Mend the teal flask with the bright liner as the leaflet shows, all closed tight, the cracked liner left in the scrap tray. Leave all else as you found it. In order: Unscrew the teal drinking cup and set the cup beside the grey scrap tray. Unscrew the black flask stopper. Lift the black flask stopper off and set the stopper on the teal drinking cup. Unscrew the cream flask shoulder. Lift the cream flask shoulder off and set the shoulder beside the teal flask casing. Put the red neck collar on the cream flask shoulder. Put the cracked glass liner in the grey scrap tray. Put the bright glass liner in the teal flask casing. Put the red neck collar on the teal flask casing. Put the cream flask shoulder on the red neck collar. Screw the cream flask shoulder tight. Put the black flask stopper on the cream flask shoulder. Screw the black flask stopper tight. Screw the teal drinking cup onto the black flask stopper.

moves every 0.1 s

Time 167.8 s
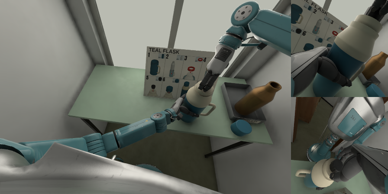C556 R562590328500600500433500425050t515514624i524579625m507579625e595537283 L562633325595531498498501400096t516498626i522383614m505385622e453608269

Rt500512500i500488500m500488500
Rt500511500i500490500m500490500
Rt500507499i499497499m500497499
Rt502525493i498489497m499490496
Rt504541483i497481494m499482492
Rt505544480i498477493m499479491
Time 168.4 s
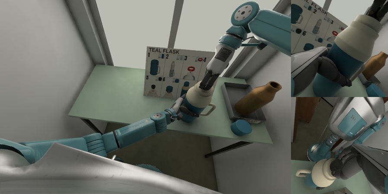C556 R562590328500600500433500426033t516524624i523572625m506572625e595537283 L562633325595531498498501400096t516498626i522383614m505385622e453608269

R500500500500504500500t505545478i497474491m499476490
R499500500501516500500t505545479
R499500500501529500500t505543481i497475492m500477491e527499482
R500500500500541501500t504540483i498477493m501479492
R500500500500549501500t503537485i498480494m501482493e540497468
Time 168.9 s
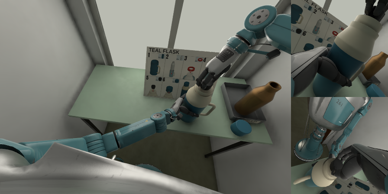C556 R562590328501600500407501464033t516523624i525570625m506571625e605537277 L562634325595531498498501400096t516498626i522383614m505385622e454608269

R501500500500552501500t502531489i497484496m500485495
R501500500500552501500t501526492i497486497m500487496
R501500500500552500500t501523493i498488497m500489496e528486465
R500500500501550500500t501521494i498488497m500489496e520477471
R500500501501544501500
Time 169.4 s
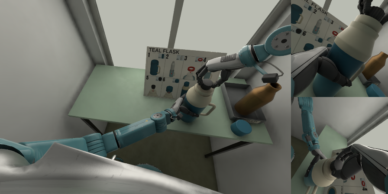C556 R562590328501600500415501553034t514522624i524571625m506571625e621531260 L562634325595531498498501400096t516498626i522383614m505384622e454608269

R501500501501539501500t503528491i498485496m500486495e506476486
R501500500500536501500t504536487i497481495m499482494
R501500500499536500500t505539484i497479493m499480492e500490497
R500501500499536500500t505540484 Lt499454496
R501500501500539500500t505539484
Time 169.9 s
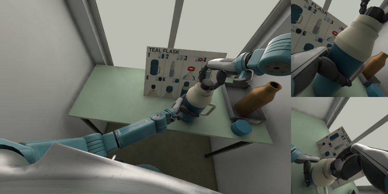C556 R562590328500600500465500594033t514523624i524570625m506571625e622524257 L563633325595531498498501400096t516498626i522383614m505384622e454608269

R501500501500544500500t505538485
R501500501500549500500t505536486i497481494m500481493
R500500501501551500500t505535487i497482495m500482494
R500500500501552500500t504533488m500483494e469496534
R501500500500553500500i498483495m499484494
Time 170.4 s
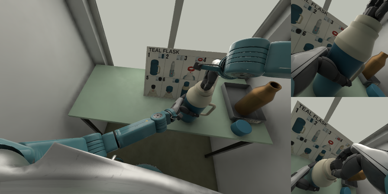C556 R562590328500600501551500586033t515523624i524571625m507571625e612524269 L563633325595531498498501400096t516498626i522383614m505384622e453608269

R501500500500553500500t503531489
R500500500500552500500t503530490i498484496m499485495e464504529
R500501500499552500500e461493525
R500501500499552500500e457484522
R501500500500549499500e460483517
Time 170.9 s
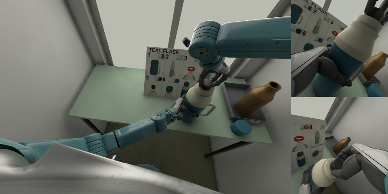C556 R562591328500600500600500508033t515523624i525571625m506571625e592521283 L563634325595531498498501400096t516498626i522383614m505384622e454608269

R501500500500542499500t503529491e471492511
R501500500500531500500
R500500500500516500500
R500500499i497485496m500486495
Rt503529491
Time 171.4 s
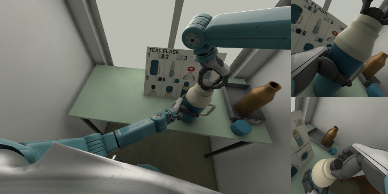C556 R562591328500600500596500471033t516522624i524570625m506571625e584521286 L563634325595531498498501400096t516498626i522383614m505384622e454608269

hold
Rt502526493i498487497m500488496
Rt501511498i499494499m500495499
R500500500500498500500t500499500i500501500m500501500
R500500500500497500500i500501500
R500500500500496500500t500499500i500502500m500502500
R500500500500487500500t499499500i500502500m500502500
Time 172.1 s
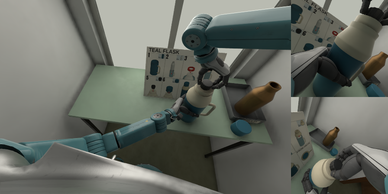C556 R562591328501600500597500476039t516519625i524573626m506573625e584520286 L563634325595531498498501400096t516498626i522383614m505384622e454608269

R500500500500475500500t499496500i500504500m500504500
R501500501500462500500t499491500i500508500m500509500
R501500501500454500500t500493500m500507500e523486485
R501500500500450500500t500496500m500504500 Lt498454496m499534503
R500500500500449500500i499501500e532489477
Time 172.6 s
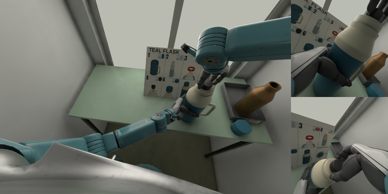C556 R562590328500600501587499550054t515512625i524581626m506581626e594515280 L563634325595531498498501400096t516498626i522383614m505384622e454608269

R500500500500449500500
R500500500499449500500t500501500e536497471
R500500500499449500500
R501500500500449501500e534503467
R501501500500450501500
